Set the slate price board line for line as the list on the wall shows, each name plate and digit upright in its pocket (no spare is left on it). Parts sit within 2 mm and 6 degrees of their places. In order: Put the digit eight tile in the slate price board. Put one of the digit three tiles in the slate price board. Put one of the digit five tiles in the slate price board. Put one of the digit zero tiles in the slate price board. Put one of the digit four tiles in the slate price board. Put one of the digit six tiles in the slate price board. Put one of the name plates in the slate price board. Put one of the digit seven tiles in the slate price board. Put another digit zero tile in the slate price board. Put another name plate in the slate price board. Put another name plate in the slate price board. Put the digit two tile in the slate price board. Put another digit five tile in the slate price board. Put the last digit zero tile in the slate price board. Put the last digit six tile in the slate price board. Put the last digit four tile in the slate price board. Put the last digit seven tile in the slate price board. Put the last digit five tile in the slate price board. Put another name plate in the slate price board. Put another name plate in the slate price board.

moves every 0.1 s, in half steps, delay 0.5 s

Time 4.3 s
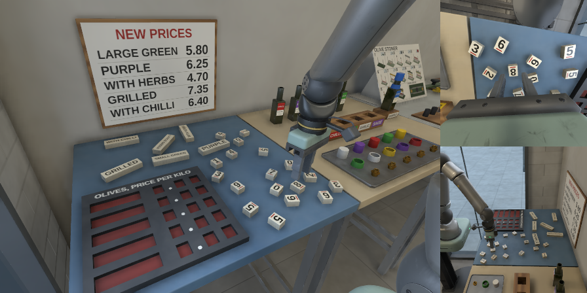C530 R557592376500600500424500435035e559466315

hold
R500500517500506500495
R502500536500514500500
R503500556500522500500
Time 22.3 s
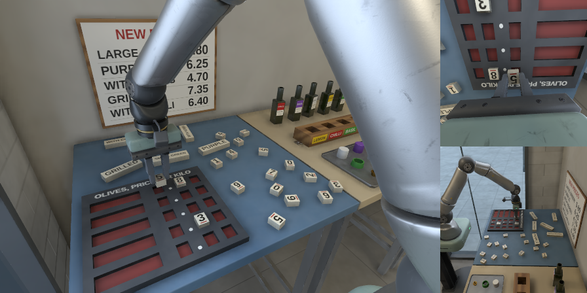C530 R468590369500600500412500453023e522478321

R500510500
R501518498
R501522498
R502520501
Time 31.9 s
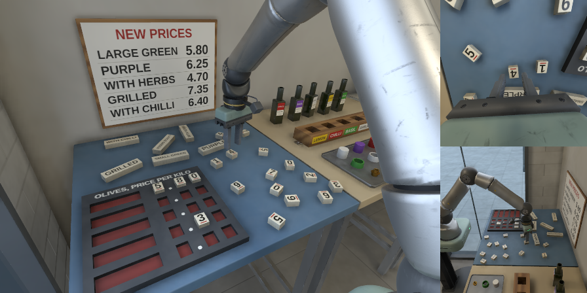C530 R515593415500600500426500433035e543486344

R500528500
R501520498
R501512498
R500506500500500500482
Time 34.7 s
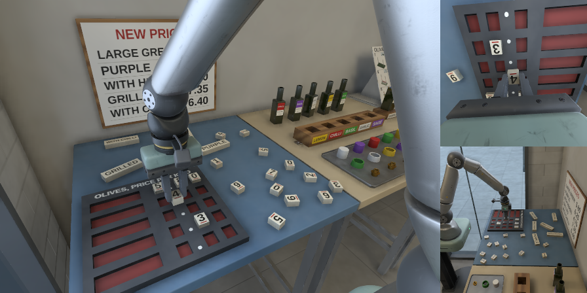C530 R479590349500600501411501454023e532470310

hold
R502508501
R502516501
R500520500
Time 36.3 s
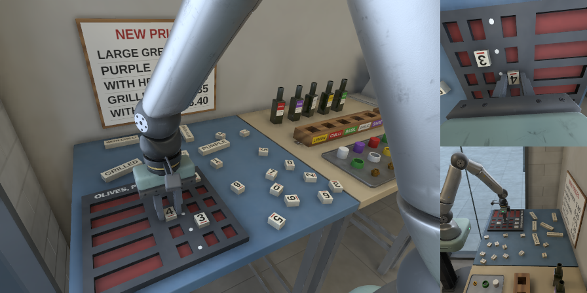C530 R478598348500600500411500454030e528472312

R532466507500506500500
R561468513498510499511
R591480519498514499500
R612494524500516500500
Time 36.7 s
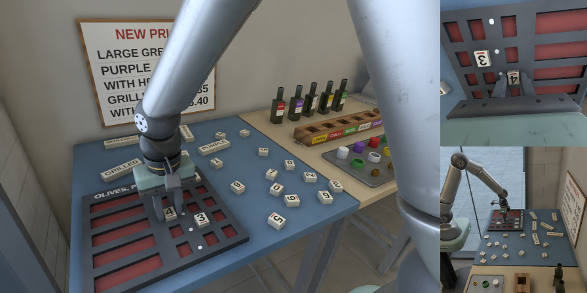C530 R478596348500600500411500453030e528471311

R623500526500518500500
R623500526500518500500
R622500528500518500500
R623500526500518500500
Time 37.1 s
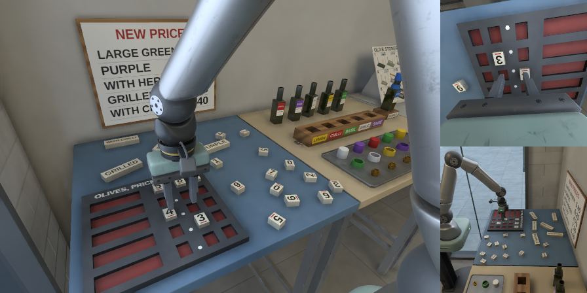C530 R494590351500600500408500461041e538467308

R621500525499518497500
R618500525499518497500
R605504523501516498500
R587510518500514500500
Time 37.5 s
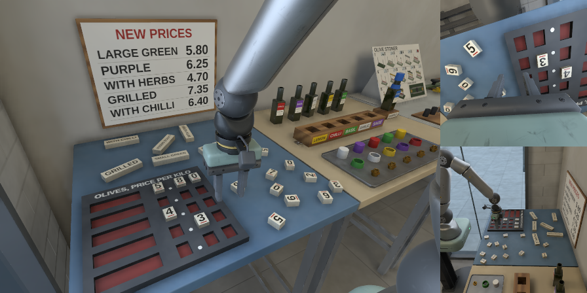C530 R521590357499600500403499475041e549464305

R549514509
R519516504501502498500
hold
R499504502
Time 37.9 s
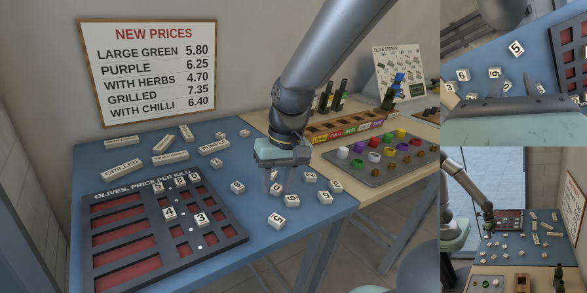C530 R543590362500600500401500486041e556463304

hold
hold
R500514500
R500528500500502500500
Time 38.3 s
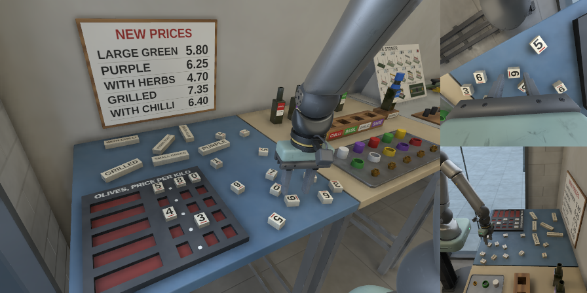C530 R550593363500600500401500489041e557463307

R499528502
R500520500
R500510500
R500504500500500500482
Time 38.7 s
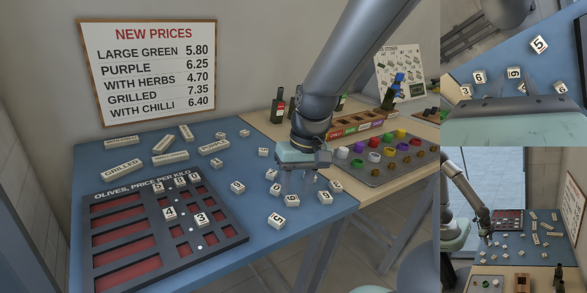C530 R550595363500600500401500490041e556464308

hold
hold
hold
R500498500
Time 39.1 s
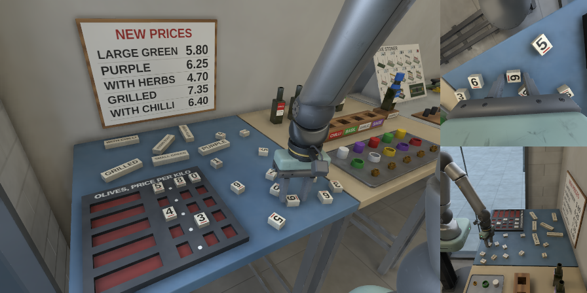C530 R550599363500600500400500490041e555465312

R500486500
R497470498500502500490
R482460498500508500500
R460458499500516500500
R422472497500534500500
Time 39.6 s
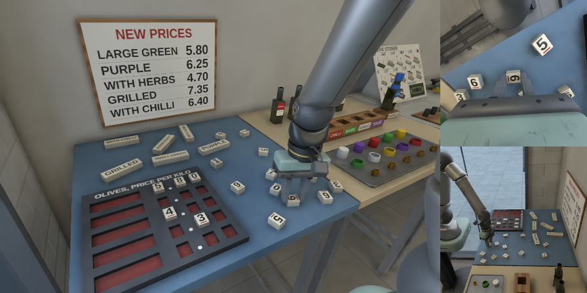C530 R550599363500600500400500490029e555465312

R391488493499548502500
R376498493499554502500
R375500492500556500500
R375500492500556500500
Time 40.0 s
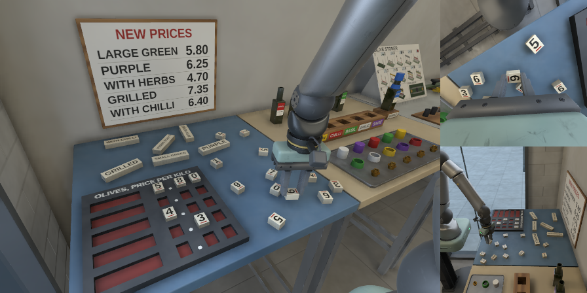C530 R544590363500600501400500500029e556463305

R375500492499556502500
R375500492501556503500
R374500493502556501500
R376500493500554500500
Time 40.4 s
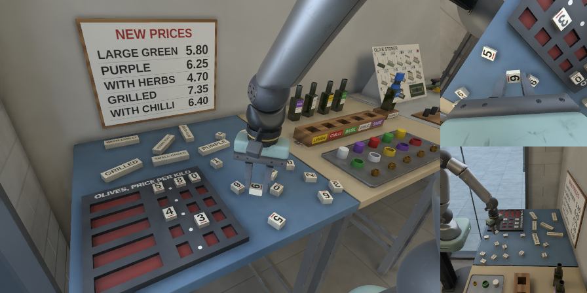C530 R520589362501600500406501535029e547464306

R386502493499552502500
R417504494501538503500
R451508498502522501500
R478512500500512500500
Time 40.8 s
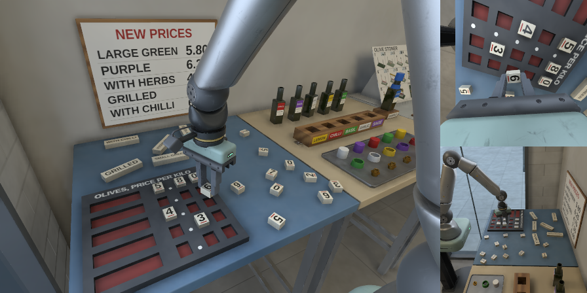C530 R489589360501600500433500574029e533469308

R494514501
hold
R500502500
R500500500
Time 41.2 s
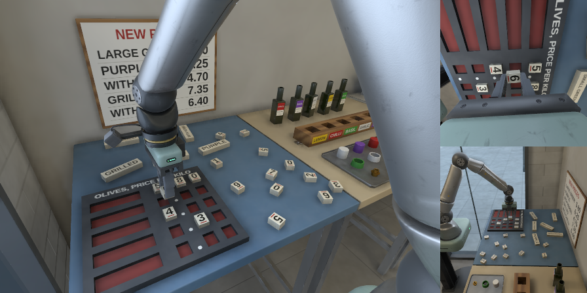C530 R473591358500600500453500588029e522474309

hold
hold
hold
R500508500
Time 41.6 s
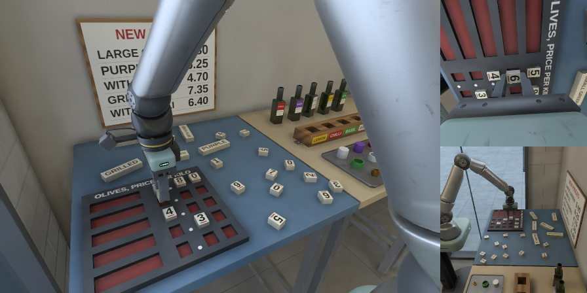C530 R472592358500600500454500589029e520475310

R500516500
R500522500
R502520501
R500514500
R500508500
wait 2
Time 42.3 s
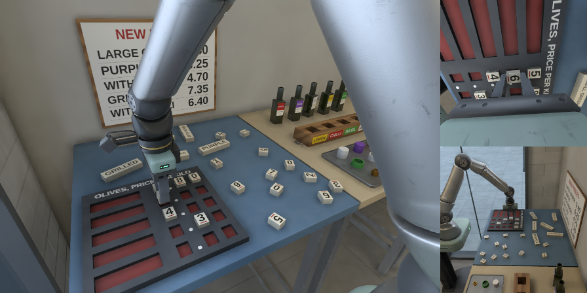C530 R472595359500600500454500589029e519476310

R500502500500500500510
R500502500500500500507
hold
hold
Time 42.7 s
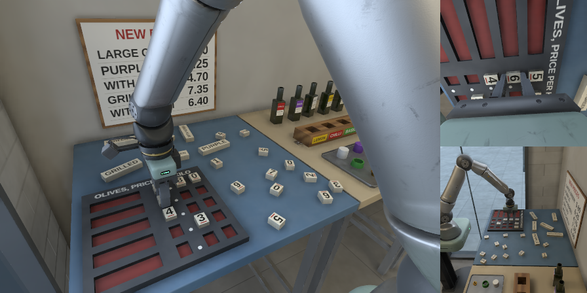C530 R473597359500600500454500589029e518477311

R500494500
R500482500
R493472507500498500500
R476466520500494500500
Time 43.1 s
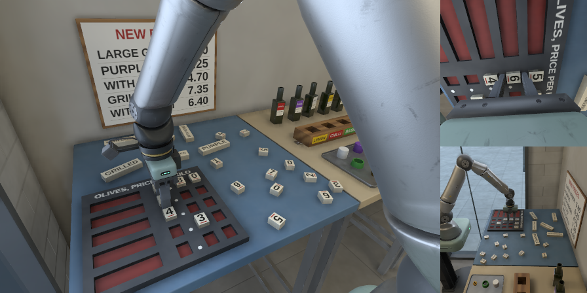C530 R473598359500600500454500589036e518477311

R457472538500488500505
R436484558500482500500
R423494571500480500500
R418500574500478500500
R418500574502478501500
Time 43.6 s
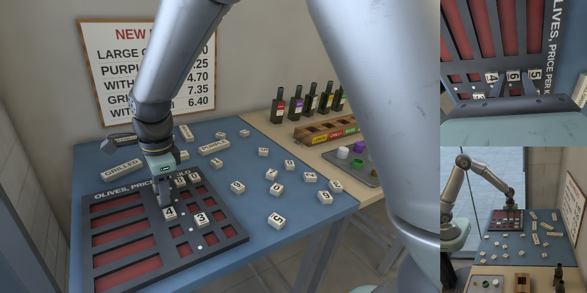C530 R471593360500600500453500588036e519476311

R417502572502478501500
R426504566502482501500
R441510554499484502500
R462512534499490502500
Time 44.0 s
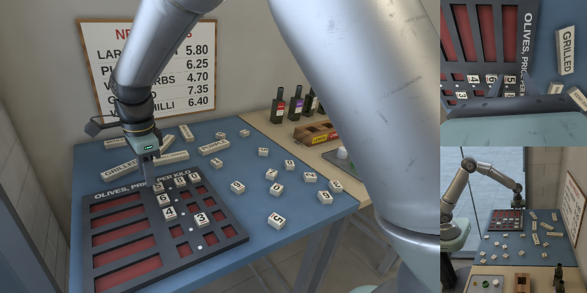C530 R457590373501600500442501581041e510486320

R483514515502496501500
R493510503
R500506500
hold
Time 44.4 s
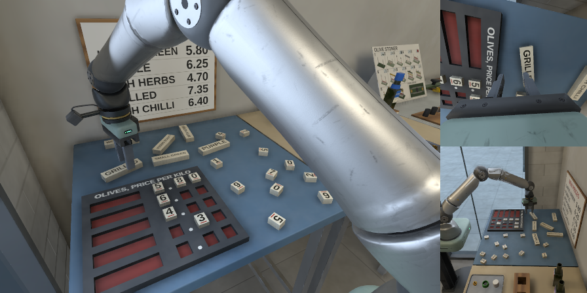C530 R439591389500600499429501570041e500502331

hold
hold
R500514500
R500528500
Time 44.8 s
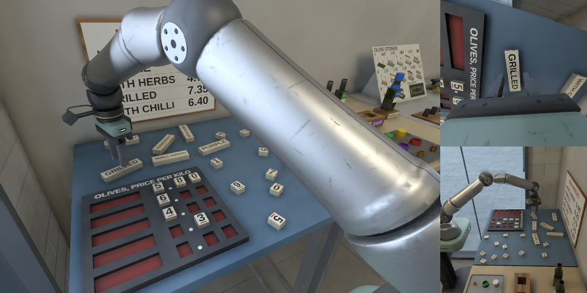C530 R436593391500600500427500569041e499506332

R500530500
R500518500
R500510500
R500506500500500500482
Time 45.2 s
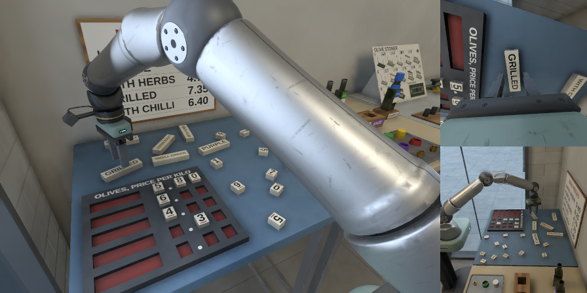C530 R436593391500600500428500569041e499506332

hold
hold
hold
R500496500
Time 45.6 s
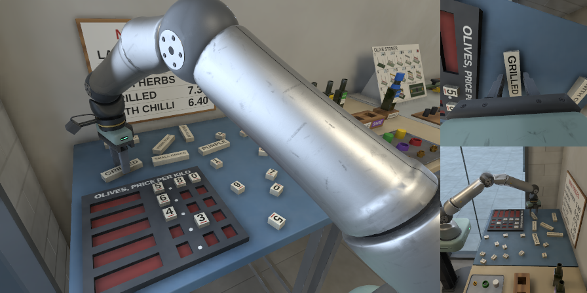C530 R436599391500600500428500569041e498508333

R500486500
R501472498500500500490
R505460489500502500500
R510456471500504500500
R523470438500508500500
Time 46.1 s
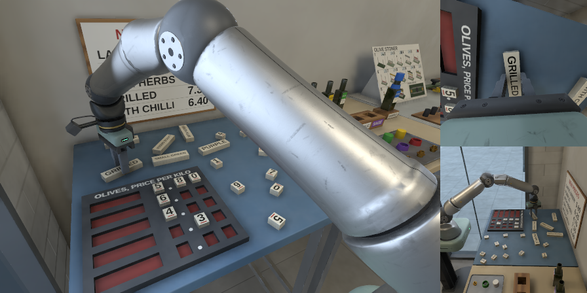C530 R436599391500600500428500569029e498508333

R535486410500514500500
R542494393500516500500
R542498388498516499500
R541500390498516499500
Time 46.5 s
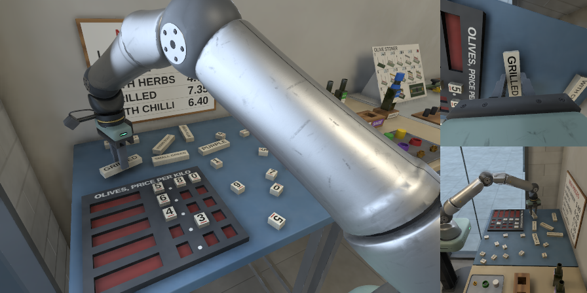C530 R438591388500600500429500570029e500502330

R541500390498516499500
R542500388498516499500
R543500391500516500500
R541500395500514500500
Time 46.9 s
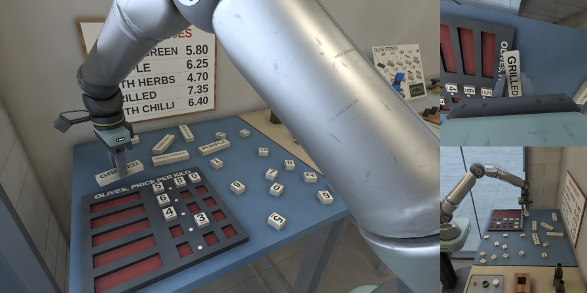C530 R445589369499600501436499577029e507486315

R537500404498514499500
R526504433498510499500
R515508464
R506512485500502500500
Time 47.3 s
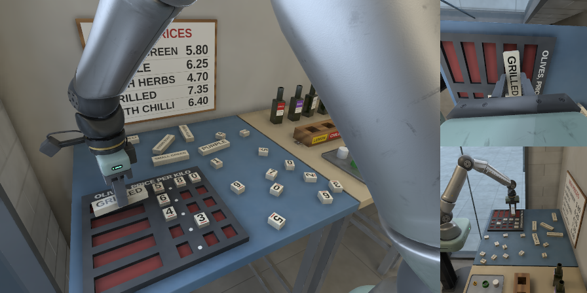C530 R454590344500600500446500584029e515475302

R499512494
R500508500
hold
hold
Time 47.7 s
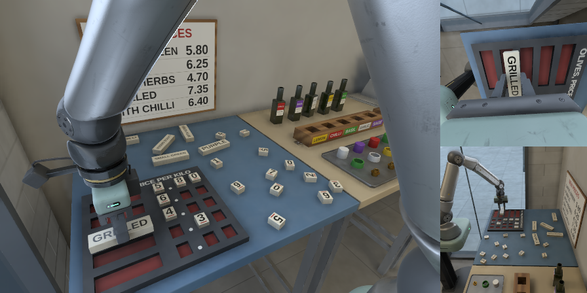C530 R461591326500600500453500588029e521471294

hold
R500508500
R500516500
R500520500499500497500
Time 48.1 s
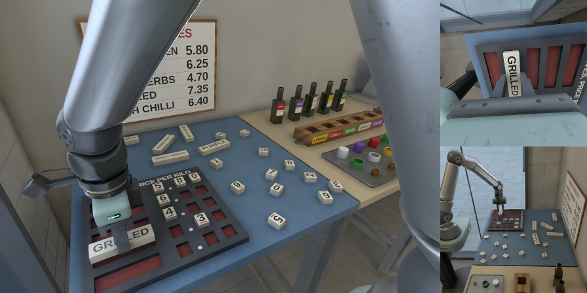C530 R462592326499600500454500589029e520471294

R500520500
R498516499500500500500
R500508500
hold
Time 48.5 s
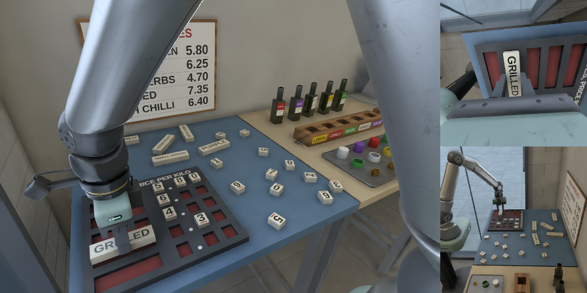C530 R461594326499600500454500589029e519472295

hold
hold
R500502500500500500510
R500502500500500500507
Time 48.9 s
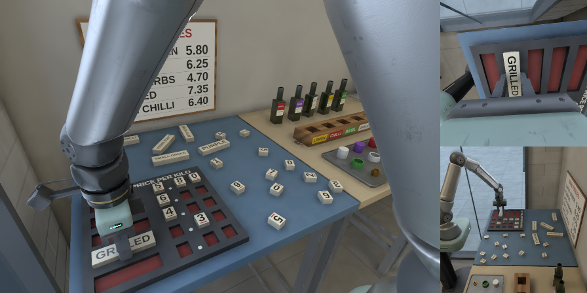C530 R461597326500600500454500589029e516474295

hold
hold
R500492500
R500480500
R510470507500498500500
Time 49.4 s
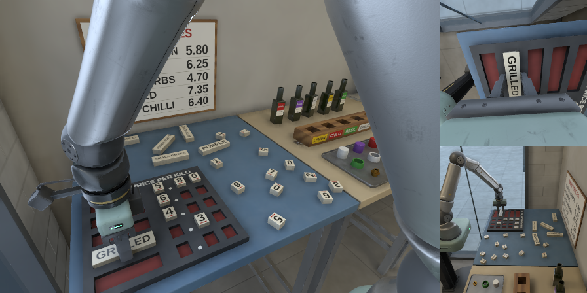C530 R461598326500600500454500589036e516474295

R527466521500494500500
R549472541500492500500
R573484560500488500500
R586496569500484500500
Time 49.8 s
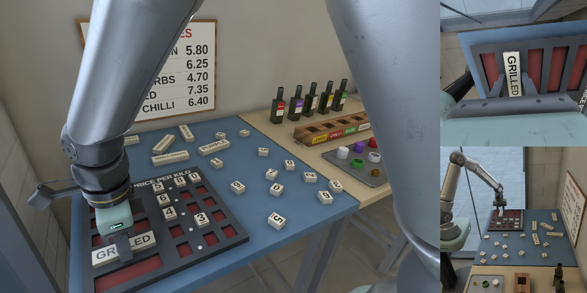C530 R462595326500600500454500589036e517473295

R590500571500484500500
R590500571500484500500
R590500571500484500500
R591500569501484498500
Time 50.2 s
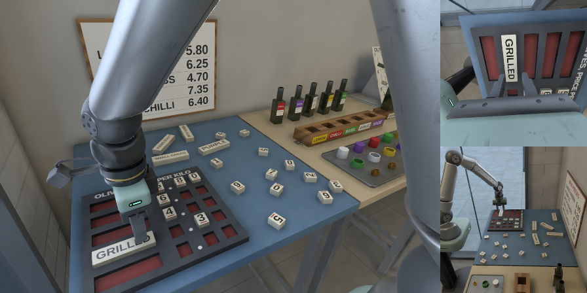C530 R472590334500600500448500585036e526469297

R590500571501484498500
R591500572500484500500
R591500572500484500500
R590500571500484500500
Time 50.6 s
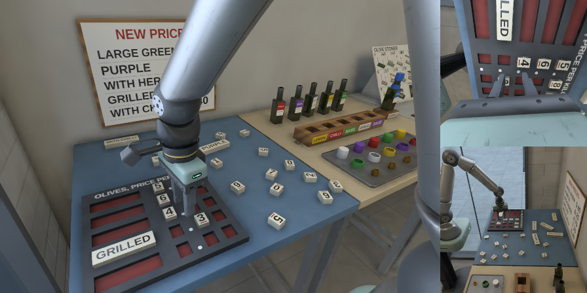C530 R492590350499600500438500578036e534467302

R588500570501484498500
R590500571501484498500
R591500569500484500500
R582504564500484500500
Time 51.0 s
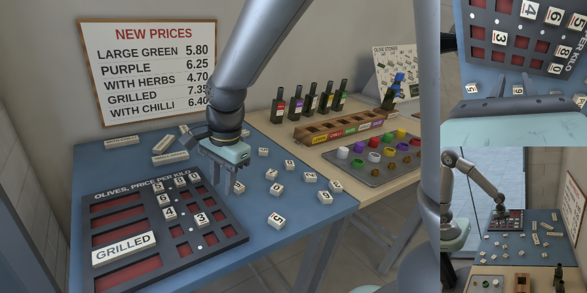C530 R512590366499600500429500570036e540467309

R566508552501488498500
R544512535501492498500
R520516516
R504512505
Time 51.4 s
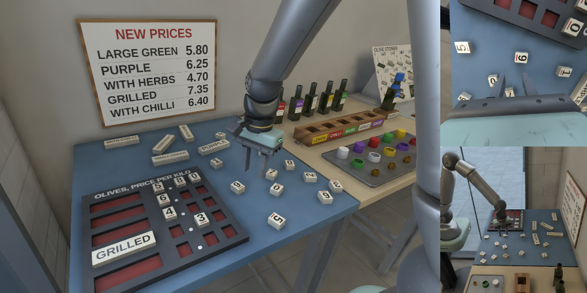C530 R532590381499600500421500561036e545468317

R500506500
R500502500500500500500
R500500500
hold
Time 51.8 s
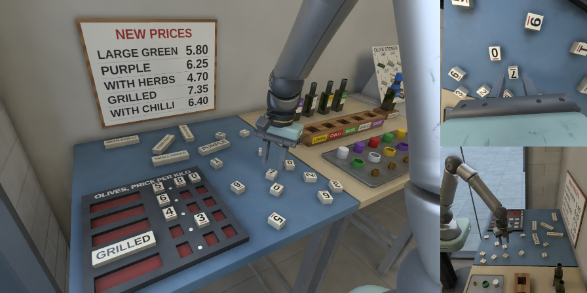C530 R542592389500600500417500555036e547471324

R500506500
R500522500500498500500
R500528500
R500524500
R498516499
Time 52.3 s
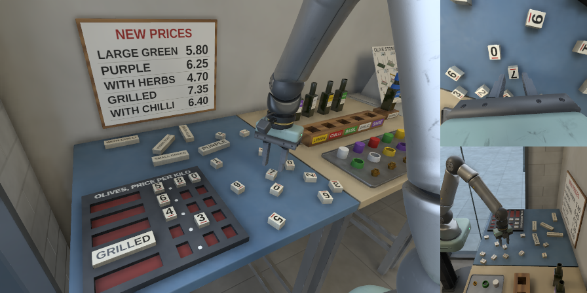C530 R542593389500600500417500555036e547471325

R498508499
R500502500500498500480
R500500500
R500500500500500500500
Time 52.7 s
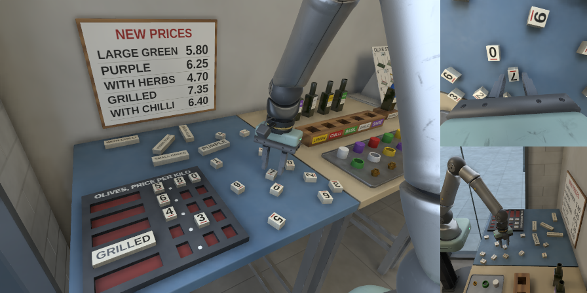C530 R542597389500600500416500555036e546473328

hold
R500492500
R500478500
R492464494500496500490
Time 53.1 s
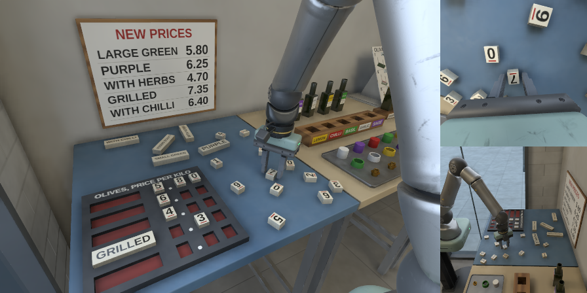C530 R542599389500600500416500554023e546474328

R479456485500488500500
R454464468500472500500
R424482448500456500500
R403494436500444500500
